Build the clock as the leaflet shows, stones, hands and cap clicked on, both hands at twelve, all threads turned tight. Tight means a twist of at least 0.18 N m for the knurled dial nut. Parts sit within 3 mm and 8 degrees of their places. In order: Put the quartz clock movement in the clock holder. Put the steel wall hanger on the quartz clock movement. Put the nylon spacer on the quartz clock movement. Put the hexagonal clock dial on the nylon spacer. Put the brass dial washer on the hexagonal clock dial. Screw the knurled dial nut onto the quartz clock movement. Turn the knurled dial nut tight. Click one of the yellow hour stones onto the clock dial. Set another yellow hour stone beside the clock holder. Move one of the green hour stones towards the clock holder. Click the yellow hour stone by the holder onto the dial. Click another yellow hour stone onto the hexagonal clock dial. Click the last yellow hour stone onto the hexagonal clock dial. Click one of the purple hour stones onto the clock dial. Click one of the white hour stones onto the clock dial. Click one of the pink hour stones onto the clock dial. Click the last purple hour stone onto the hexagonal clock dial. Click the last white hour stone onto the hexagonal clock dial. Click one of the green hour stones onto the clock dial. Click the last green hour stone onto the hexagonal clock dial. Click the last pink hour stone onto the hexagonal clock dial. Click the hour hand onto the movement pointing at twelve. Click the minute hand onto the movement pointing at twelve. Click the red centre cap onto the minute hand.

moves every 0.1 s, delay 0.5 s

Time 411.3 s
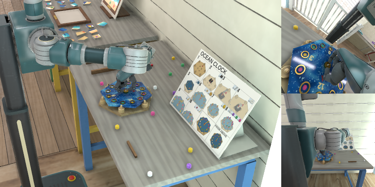C533 R478751638500600500400500491010t517529606i518564608m506544566r490540559l479540553e490674570

R501502498501549499500
R501502499500543499500r500501499e489479480
R501501499501537500500
R500501499501532500500e493492490
R499501499500530500500
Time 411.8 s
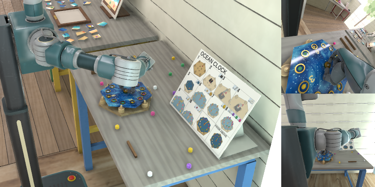C533 R479751638500600500438500579010t517529606i518564608m506544563r490541557l478541552e482671547

R499502499500530500500
R498502499500532500500
R498502499500534499500
R499502499500536499500
R498502499500543499500
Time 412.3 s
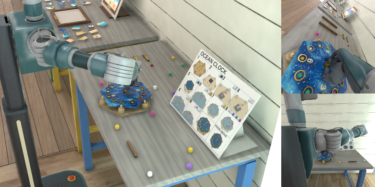C533 R479751637500600499497501600010t518529606i518564608m506545563r490542556l478542551e478666541

R498502500500551499500e510527517
R498502500500557499500
R498502501500559499500e522529546
R498502501500560499500
R497502501500557499500e515531555
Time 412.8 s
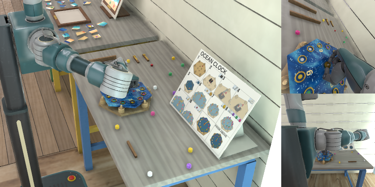C533 R479751636500600499555501584010t518529606i518564608m506545563r490542556l478542551e476677538

R498502501500539499500
R498501501499517499500
R499501501499504500500
hold
hold
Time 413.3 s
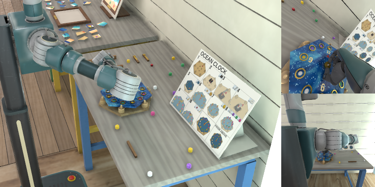C533 R479751636500600501600500492010t516529606i518564608m506545563r490542556l478542551e484692559

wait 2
Rt501505498i501494497
R499501501500495500500t500501500i500499500
R500500501500477500500t500499500i500501500
R501500501500457500500t500498500i500502500e490476457
R502500500499444500500t500497500i500502500
R501499500500441500500t499497501i500503500e479467446
